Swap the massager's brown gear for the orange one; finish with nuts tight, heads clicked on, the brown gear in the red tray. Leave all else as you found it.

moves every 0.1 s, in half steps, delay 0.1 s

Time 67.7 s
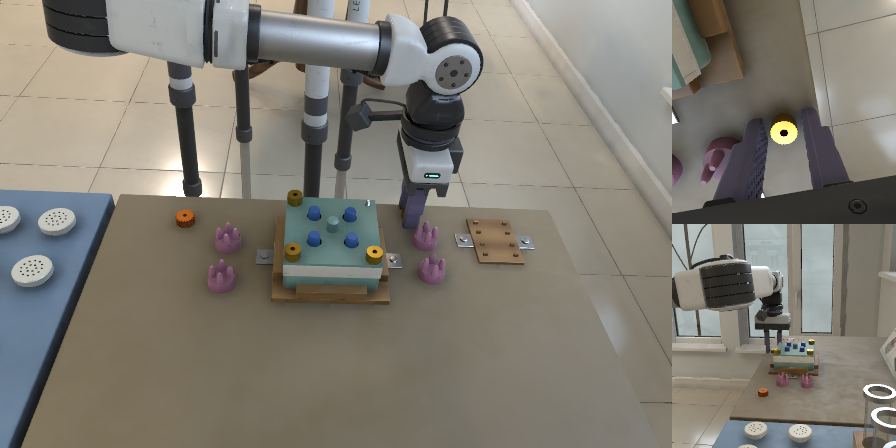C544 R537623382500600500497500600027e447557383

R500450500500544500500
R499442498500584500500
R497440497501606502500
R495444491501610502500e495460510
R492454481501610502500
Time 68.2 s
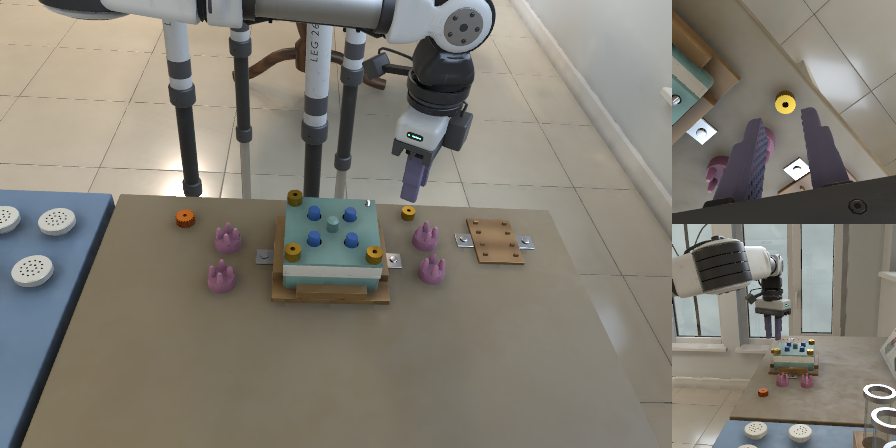C544 R537609382500600500554500584027e446549385

R487466469500610500500
R481480459500610500500
R476490450500610500500
R472496442501610502500
R472498440501610502500
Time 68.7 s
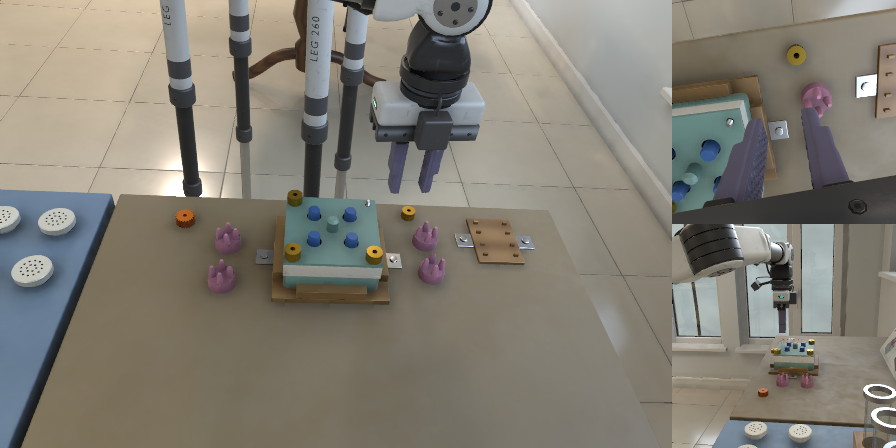C544 R532603372500600500600500502027e443540388

R472496440500610500500e486510499
R472496442500610500500e486518496
R472498442500610500500
R472498442501606502500
R476498450500594500500
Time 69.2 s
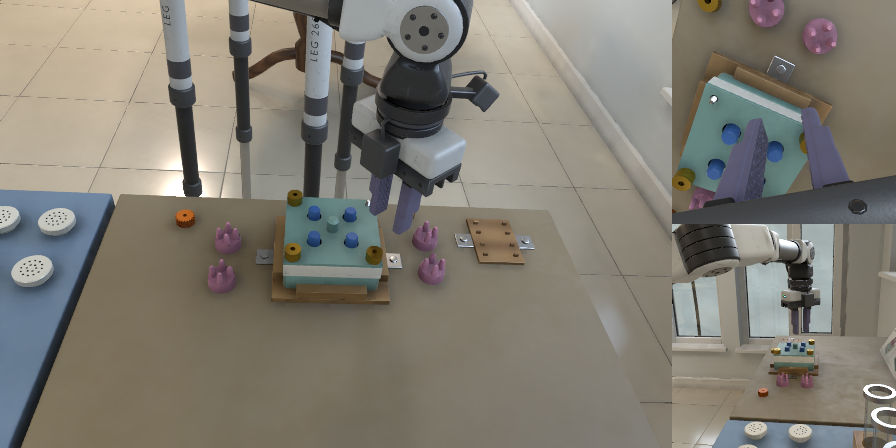C544 R525602356500600500556500417027e440540388

R481498459500578500500
R489498475500546500500
R497498490500518500500
R500500500
hold
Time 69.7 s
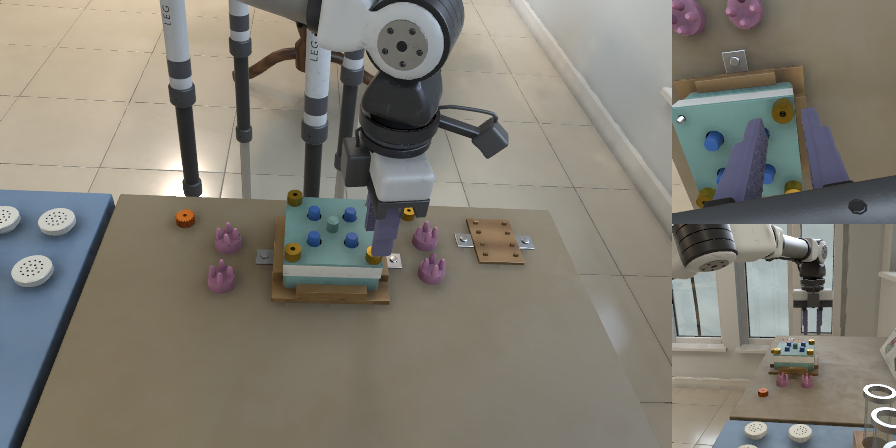C544 R522602349501600500513500401027e440537389

R500504500
R500516500
R501532502
R501538502
R501532502
